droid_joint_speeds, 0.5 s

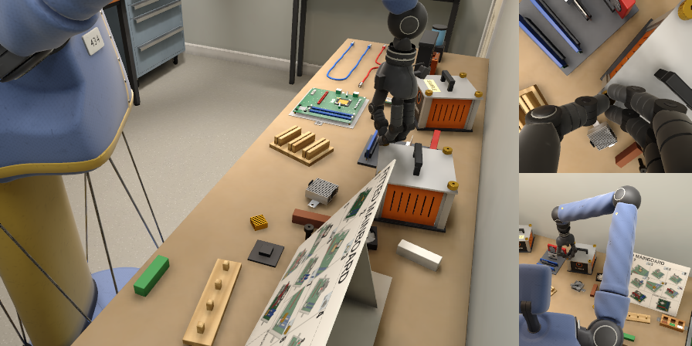R joints 123 17 -134 100 -53 25 -121, 796 -83 140, 0 0 -100, 33 -94 0, 0, tips 0 -6 172, 15 11 176, -15 10 176. Torso joints 648. Base. Camera 463 -979 662, 4 82 -57, 100 -4 1

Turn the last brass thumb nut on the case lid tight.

[-0.16, 0.11, 0.27, -0.04, -0.28, -0.11, 1.78, 1.00, 0.000, 0.008, -0.006, 0.000, -0.007, -0.004, 0.000, -0.007, -0.002, 0.000, 0.000, 0.000, 0.000]
